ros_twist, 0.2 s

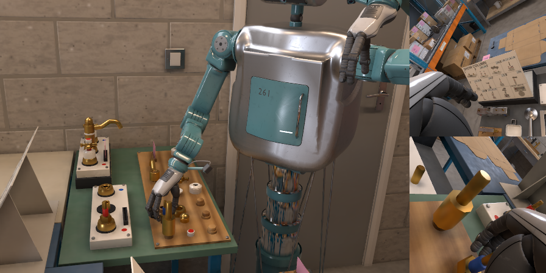R 436 -179 32, 0 0 -100, 98 -18 0, 42, tips 14 18 124, 21 75 125, 4 75 125. L 401 318 530, 0 0 -100, -100 0 0, 96, tips 15 12 123, 21 -106 124, 4 -106 125. Base. Camera 1289 598 696, -75 -56 -34, -61 79 3

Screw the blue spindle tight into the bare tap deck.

right_twist: {linear: {x: 0.002, y: -0.001, z: -0.010}, angular: {x: 0.00, y: 0.00, z: 0.00}}
right_gripper: {position: 0.042}
right_thumb: {thumb_x: 0.000, thumb_y: 0.000, thumb_z: 0.000}
right_index: {index_x: 0.000, index_y: 0.000, index_z: 0.000}
right_middle: {middle_x: 0.000, middle_y: 0.000, middle_z: 0.000}
left_twist: {linear: {x: 0.000, y: 0.000, z: 0.000}, angular: {x: 0.00, y: 0.00, z: 0.00}}
left_gripper: {position: 0.096}
left_thumb: {thumb_x: 0.000, thumb_y: 0.000, thumb_z: 0.000}
left_index: {index_x: 0.000, index_y: 0.000, index_z: 0.000}
left_middle: {middle_x: 0.000, middle_y: 0.000, middle_z: 0.000}
cmd_vel: {linear: {x: 0.000, y: 0.000}, angular: {z: 0.00}}
